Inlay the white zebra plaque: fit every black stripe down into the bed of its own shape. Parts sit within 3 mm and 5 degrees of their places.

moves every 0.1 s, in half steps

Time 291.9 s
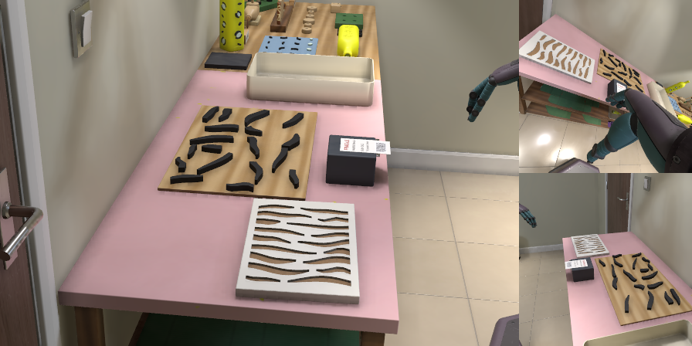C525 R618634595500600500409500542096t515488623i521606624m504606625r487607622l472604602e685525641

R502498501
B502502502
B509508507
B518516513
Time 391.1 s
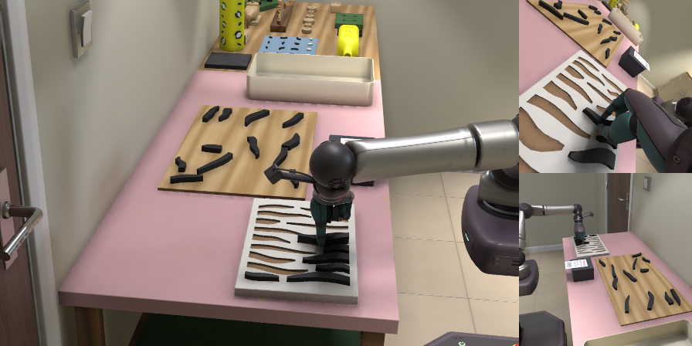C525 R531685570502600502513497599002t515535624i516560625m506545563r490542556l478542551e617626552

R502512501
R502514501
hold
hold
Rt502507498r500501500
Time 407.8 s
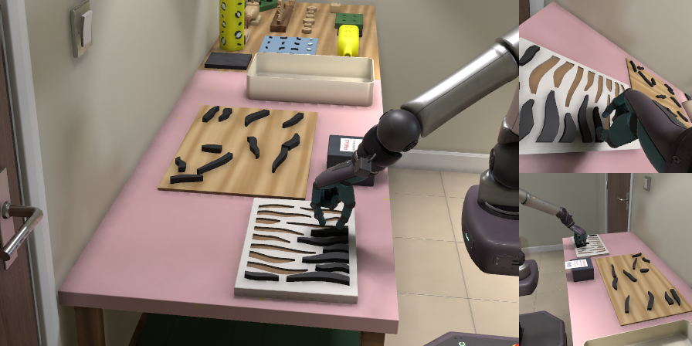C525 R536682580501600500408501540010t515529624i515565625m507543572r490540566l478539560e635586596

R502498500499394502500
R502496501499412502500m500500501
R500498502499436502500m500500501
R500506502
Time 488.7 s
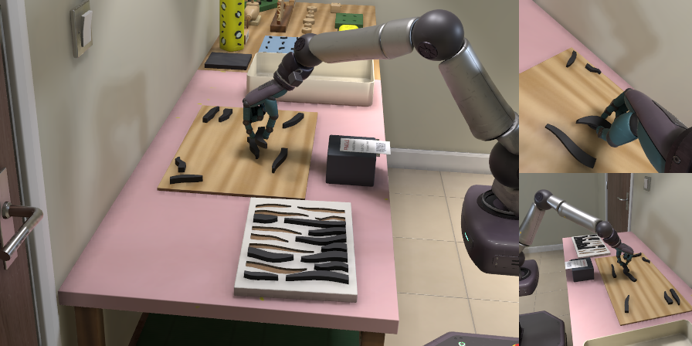C525 R502676676500600500400500507007t515531624i516561626m507545563r490542556l478542551e589598618

R509496349498456500500e551470464
R509496349498456500500e547474467
R510496351498456500500e545478472
R508496352500456500500
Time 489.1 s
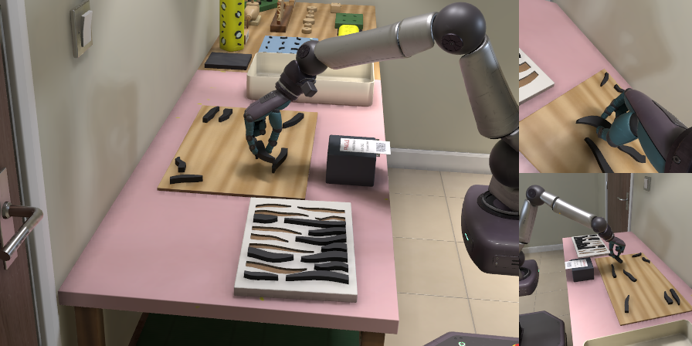C525 R503676652500600500401500483007t515531624i516561626m507545563r490542556l478542551e597593612

R510498351500456500500
R507498350500456500500
R510498351500456500500
R508498352500456500500e521496476
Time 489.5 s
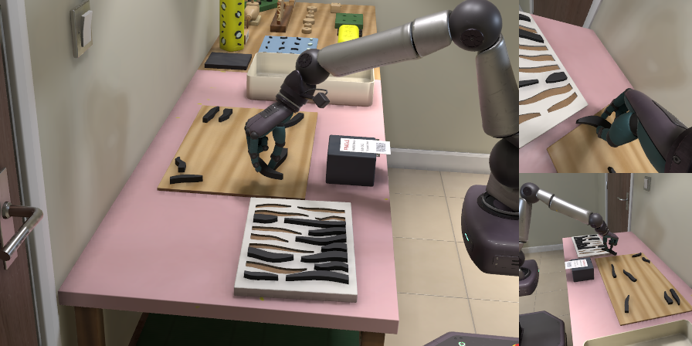C525 R504676629500600501408500461007t515531624i516561626m507545563r490542556l478542551e603591609

R510500351498456500500e514500474
R509500349498456500500
R509500349498456500500
R510500351500456500500
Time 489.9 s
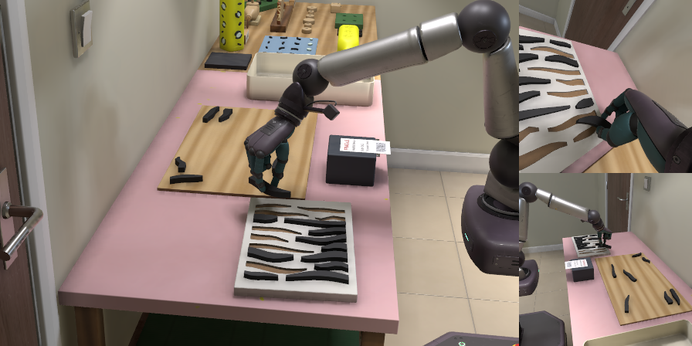C525 R506676606500600500420500440007t515531624i516561626m507545563r490542556l478542551e605591605

R508502352500456500500
R508504352500456500500t502509498i501491497r500501499
R510506351498456500500e482518463
R510506351498456500500
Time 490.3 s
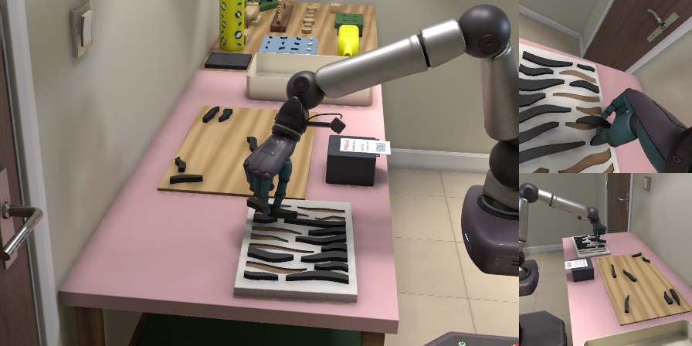C525 R507677583500600501436500423007t516530624i516561626m507545563r490542556l478542551e604592601

R510508351498456500500
R508510353500458500500
R507512366500462500500
R509514382500466500500
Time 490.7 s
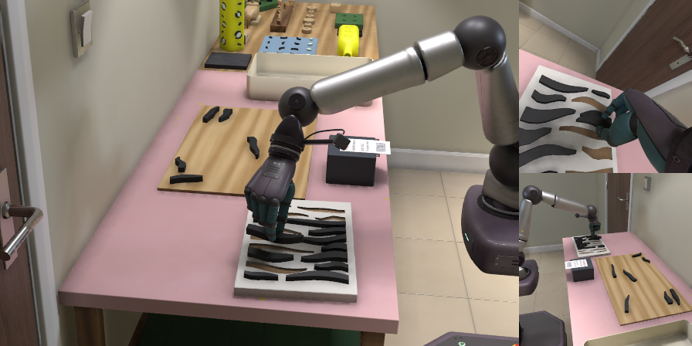C525 R508678560500600501455500411007t516530624i516561626m507545563r490543556l478542551e600596595

R507516407498472500500e475530467
R506516434498480500500
R505512462498488500500t500509498
R503506481
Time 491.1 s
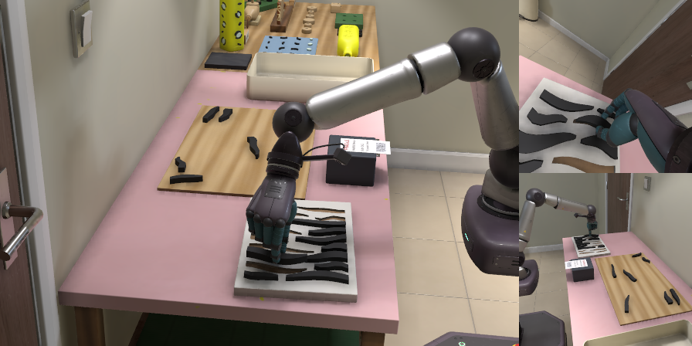C525 R509681548500600500467500406007t516530624i516561626m507545563r490543556l478542551e597600591

hold
hold
hold
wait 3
R501498504
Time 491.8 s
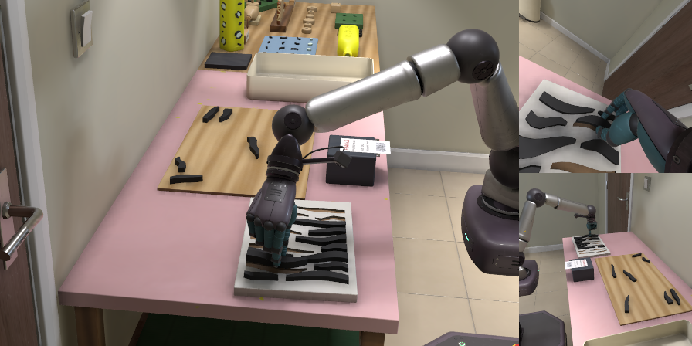C525 R509682547500600500467500405007t516530624i516561626m507545563r490543556l478542551e597601590

R501498506
hold
hold
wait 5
R502502501500498502500
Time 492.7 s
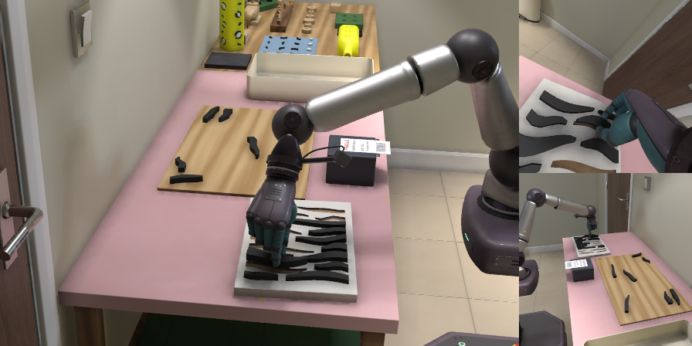C525 R509682547500600500467500405007t516530624i516561626m507545563r490543556l478542551e597600591

R500508502501496504500
R500512502501496506500
R500514502
R502512501
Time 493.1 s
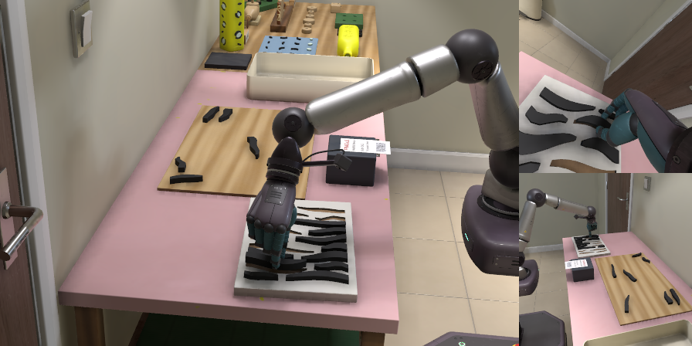C525 R509683547498600501469500405007t516530624i516561626m507545563r490543556l478542551e596601590

R502512501
R502514501
R502516501
R502514501
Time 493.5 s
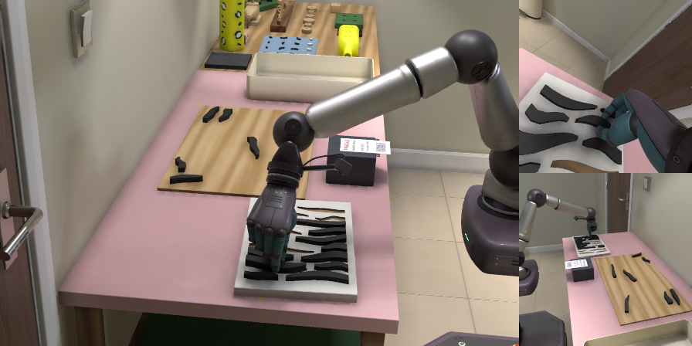C525 R509685547497600500469499405007t516530624i516560625m507545563r490543556l478542551e596601590

hold
hold
R502506501
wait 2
R502502501t500504499i501496499
R502498501t500501500i500500501
R502496501t500498500i500502500
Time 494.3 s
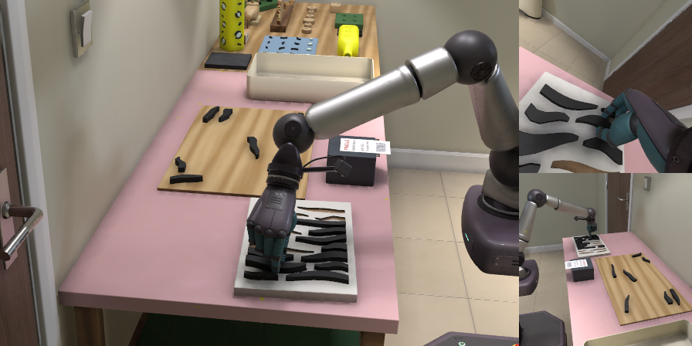C525 R509686547497600501469500405008t515529625i516561626m507545563r490543556l478542551e596601590

Rt500496500i499504500
R502490501t500496499i499504499
R502482501t500497500
R502474501t500499500i500503500m500500501r500500501l500500501
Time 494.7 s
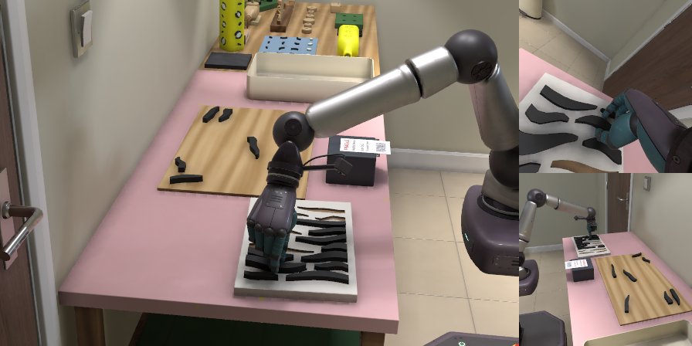C525 R509684547497600501469500405014t515525624i515565625m507545563r490543556l478542551e596601591

R501470504500502498500t500495500i500507500m500499505r500500503l501498502
R497476511499514496500t500496500m500499504r500499503l501497503
R493486520499530494500m499500506r500498506l500499504
R492494518499560494500m499500506r500500504l500499503e536488480
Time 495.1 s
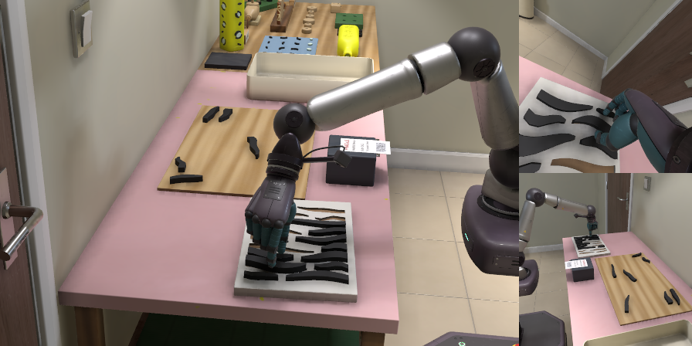C525 R508681549499600500461500408021t515522624i515572625m506544569r490541561l478539555e597600591

R495498514499588496500m500500506r500500504l500500502e562484462
R500498506500608498500m500499504r500500502l501500502e581490438
R501498504500618500500m500500502r500500502
R501498504500622502500r500500502l501500502e593534386
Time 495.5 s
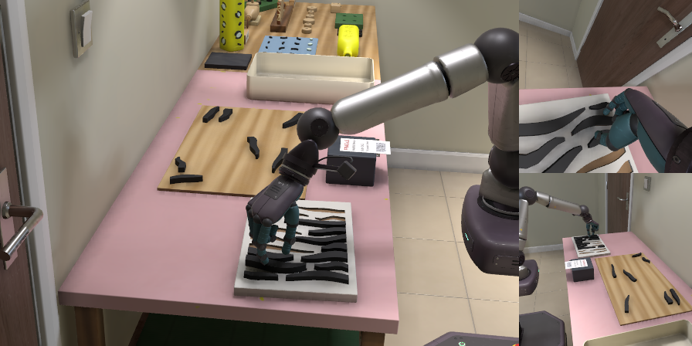C525 R508682550502600500418502442021t515521624i515572625m506543574r490541564l479539557e607598584

R500496502501624504500l500500502
R500494500501624504500r500499501
R501490498501622506500r500499501l500500501
R501490498501606506500e543622378
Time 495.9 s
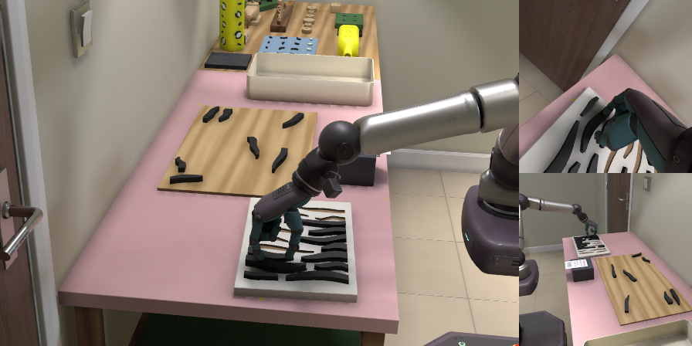C525 R508682550502600499400502503021t515521624i515572625m506543574r490540566l478539559e620609563

R501492498501584504500e523606410
R502500500503554503500e509576444
R502512501502530501500
R502520501
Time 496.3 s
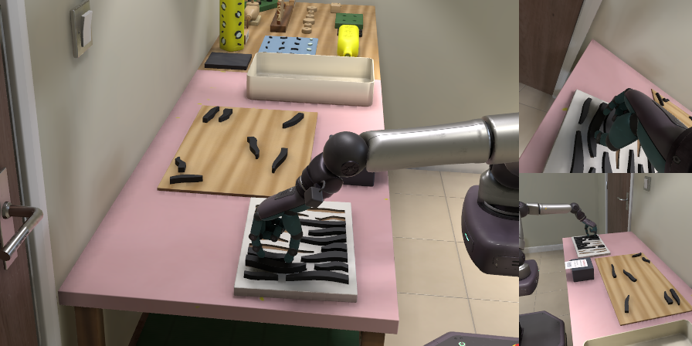C525 R508682550500600500405500533021t515521624i515572625m506543574r490540566l479539559e623623552

R503526503
R502532501
R502540501500500498500
R504540501t500501500
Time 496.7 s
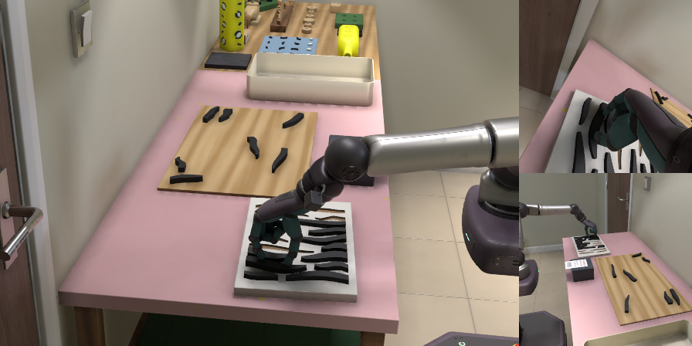C525 R508684550498600500406499534021t515521624i515572625m506543574r490540566l479539559e623624551

Rt500502500
Rm500500499r500500499l500500499
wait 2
R502516501
R501500506t501499500i500501500
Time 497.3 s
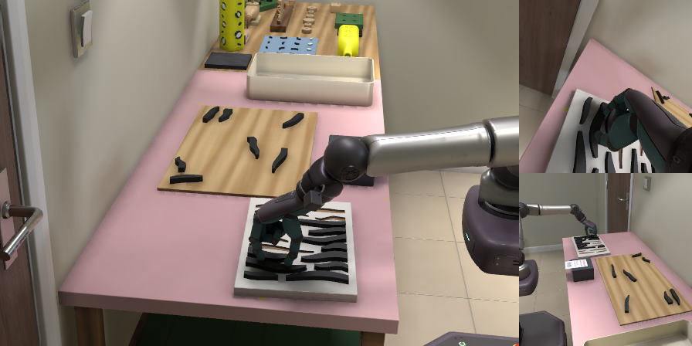C525 R508684550499600499406500534021t514521624i515572625m506543573r490540565l478539558e623624552

R495480520501506498500t501498500i500503500m500500501r500500501l501500501
R484460541500512500500t501497501
R467450574496522501500i500503501
R455456600495532503500t500499500e450498515
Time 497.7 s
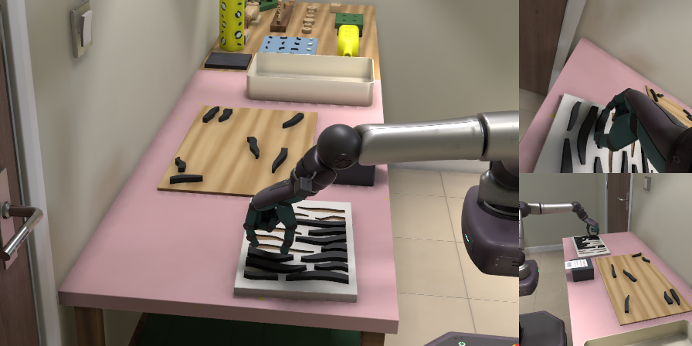C525 R504679556500600499409500540026t515518625i515575625m506543574r490540566l479539559e621622553

R446472619495538503500e436508514
R442482628495542503500i500499500e428516516
R441488633495544503500e421518522
R439490635495544505500t500501500i500498499e418520527
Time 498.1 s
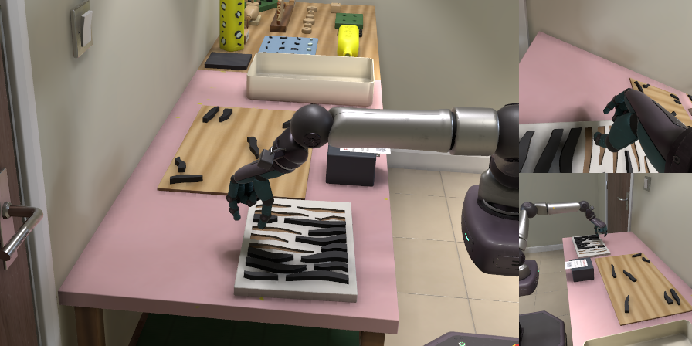C525 R495676575497600496420500560025t515519624i515575626m506543574r490540566l479539559e610624556

R439492635495544505500t500505500i500494499r500500499l500500499e415522532
R439494635495544505500t500504500i500495500r500500501l500500501e412526537
R439498635495544505500t499500500i500501500r500500501l500500501e407530542
R439500635495544505500t500504500i500497500m500500499r500500499l500500499e407532548
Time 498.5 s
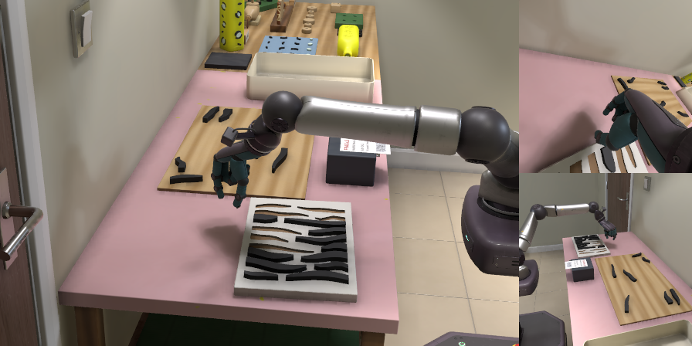C525 R485675595494600495436500577021t515522624i515572625m506543574r490540566l479539560e597627561

R441502633496544507500m500500501r500500499l500500499e407534555
R441504633496544507500t500504500e407536563
R441506633498544507500t499500500i499500500m500500501r500500501l500500501e405538574
R439508635498544507500t500504499i500496499m500500499r500500499l501500500e406542584
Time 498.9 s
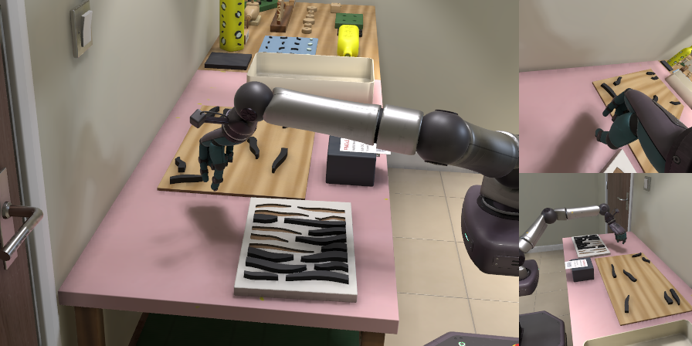C525 R474676615489599495456500590015t515525624i515568625m506543574r490540566l479539559e582632570

R441510633498542507500t500502500i500498500m500501500r500500501l500500501e406546592
R442514630498542507500t500503500i500498500m500500499r499500500l501500500e411546603
R447518619498538507500t501506499i501494499m500500498r500500498l500501498
R454520604500534506500t500501500i500499500m500500501r500500501l501500500
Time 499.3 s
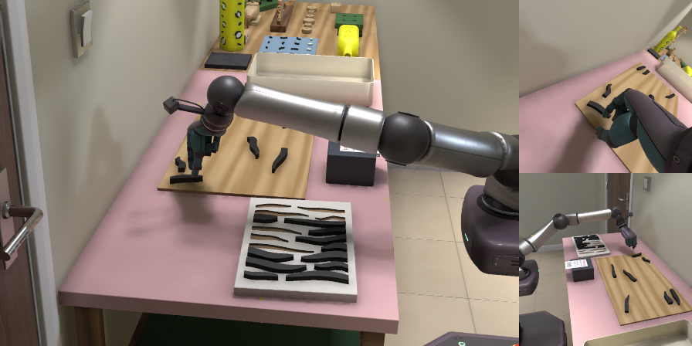C525 R465679635485599496476500597008t516530624i516563624m507543573r490540565l479539558e568639584

R467522581499526504500t500504499i500496499m499500500r500500499l500500499
R477524557499518504500t499497501i499503501m500500502r500500501l500500501
R488518534499512502500m500500501l500500501
Rr500500501
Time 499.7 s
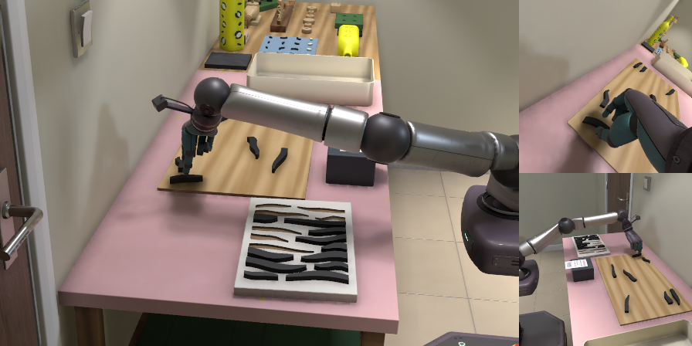C525 R461682643483599497486500599011t515529624i515566625m506543574r490540566l479539559e562643595

Rt500498500
hold
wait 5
R502506501
R502514501500498500500
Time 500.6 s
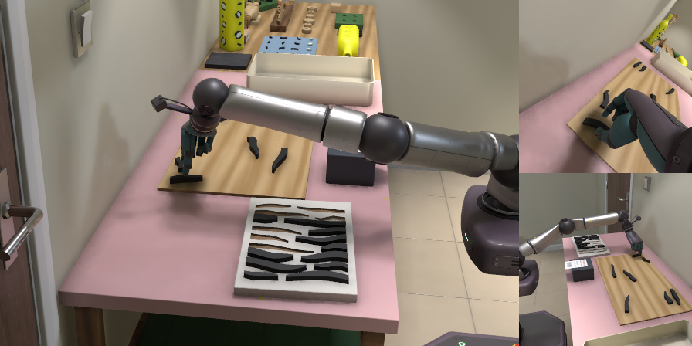C525 R460683644483599497487500599012t515527624i515566625m506543574r490540566l479539560e561644596

R502520501
R502522501
R502518501
R502514501t500505500i500495500
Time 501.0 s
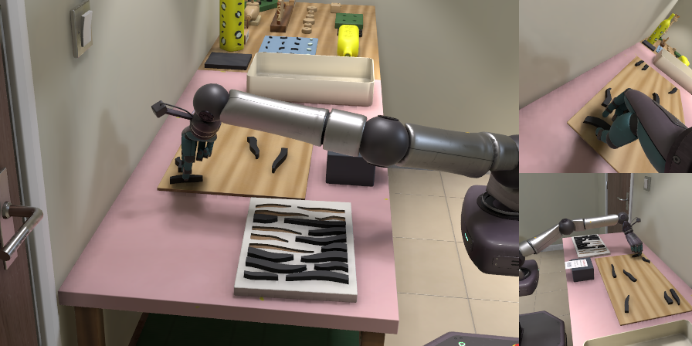C525 R460686644483599497486500599012t515527624i515566625m506543574r490540566l479539560e561645595

R502508501
R502506501i500495500
Rt500504500i501495500
Ri501495500
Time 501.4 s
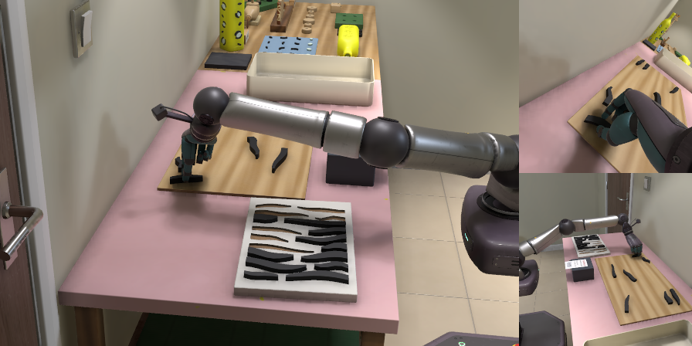C525 R460687644483599497486500599005t515532624i515561626m506543574r490540566l479539560e561646594

Rt500500499i500498500
Rt501504499i501495498m500500499r500500499l500500499
Rt501508498i501492497m500500497r500500497l501500497
hold
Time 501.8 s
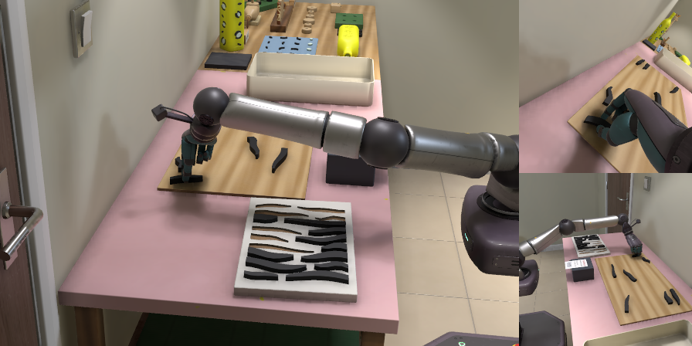C525 R460687644483599497486500599004t515532624i516559625m506544573r490540565l479539558e561646594

R502494501t501509498i501493498m500500497r500500497l501500497
R502480501i501492498m500500497r500500497l501500497
R505462497m500500497
R517450471500502502500m500500497r500500497l500500498
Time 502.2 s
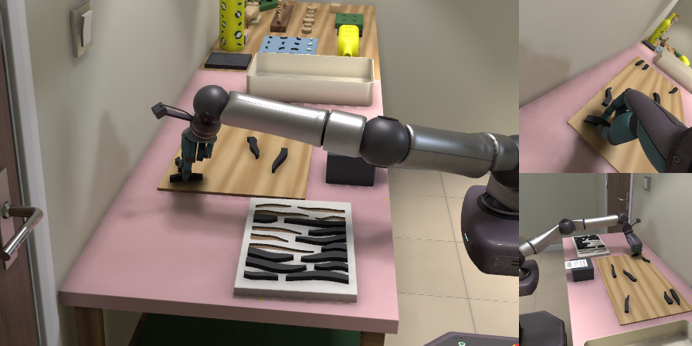C525 R461685644483599497486500599003t515533624i516559626m506544569r490540561l479539555e561645595

R534446438500504502500
R550454403500506500500m500500497r500501497l500500498e544480421
R563464381500506500500
R570474371500506500500m500500497l500501498
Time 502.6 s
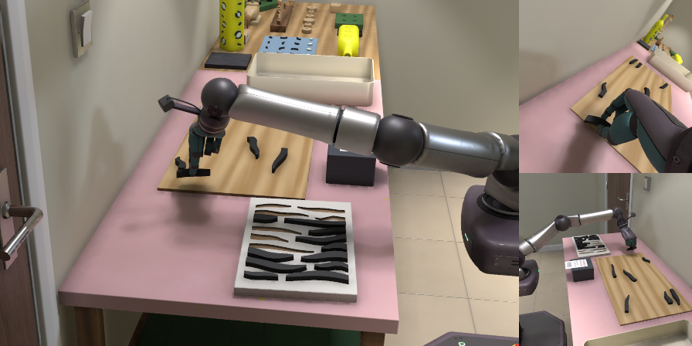C525 R466678632483598498489500599003t515533624i516559626m507544566r490541558l479539553e567641585

R573482366500506500500m500500497r499501498
R570488371500508498500
R565492380
R553494406500506498500m500501499r500502499l500501500e548504445
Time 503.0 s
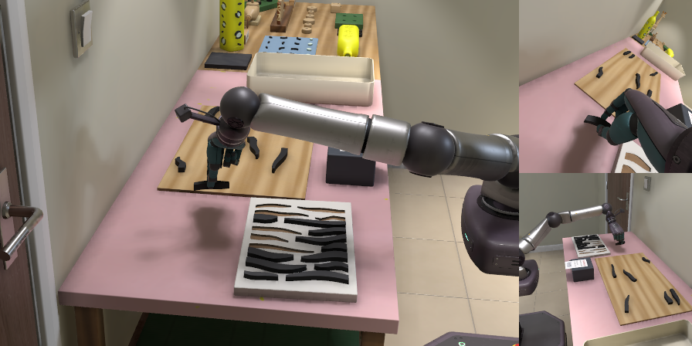C525 R477676612483598499492500600003t515533624i516559626m507544564r490541556l478540551e578639571

R540494428
R524498457
R515498478
hold
